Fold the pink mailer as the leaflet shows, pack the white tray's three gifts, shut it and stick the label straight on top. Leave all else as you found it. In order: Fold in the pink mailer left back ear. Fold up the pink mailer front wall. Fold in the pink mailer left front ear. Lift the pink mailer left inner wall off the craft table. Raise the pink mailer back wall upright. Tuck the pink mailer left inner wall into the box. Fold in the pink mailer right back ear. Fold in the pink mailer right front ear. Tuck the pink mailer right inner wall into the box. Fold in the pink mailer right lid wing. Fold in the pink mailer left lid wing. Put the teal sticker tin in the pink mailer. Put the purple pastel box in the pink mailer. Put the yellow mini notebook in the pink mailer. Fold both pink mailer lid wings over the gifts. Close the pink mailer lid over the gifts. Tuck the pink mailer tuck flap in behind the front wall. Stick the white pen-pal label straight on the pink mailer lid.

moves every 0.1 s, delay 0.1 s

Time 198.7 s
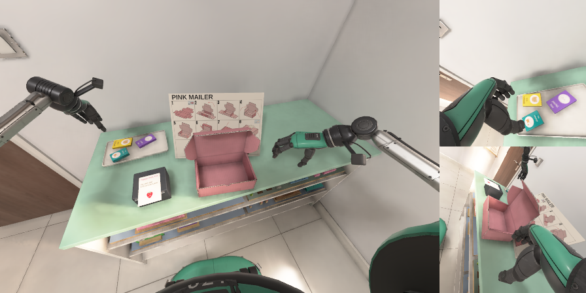C547 R564608332484599506407483534081t516499625i521595625m504594626r487595622l472596607e622564245 L382595366507599510566502425062t515492624i521414625m504415625r488414621l473412609e388557258 E492542

hold
hold
R500499500 L500501500
Re501502500 L500504500e502509501
R500499500e501505500 L500508500e503517501
Re502508500 L500513500e503523502
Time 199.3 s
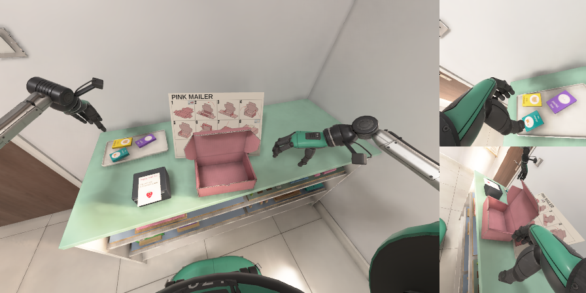C547 R565607331484599506407483534081t516499625i521595625m504594626r487595622l472596607e622563245 L382595366507599509566502425062t515492624i521414625m504415625r488414621l473412609e388557258 E492542

R500498500e502510501 L500514500e502524502
Re502513501 L500517500e502527502
Re502515502 L500518500e501529503
Re502518503 L500520500e501531503
Re501520503 L500522500499500500500e501532503
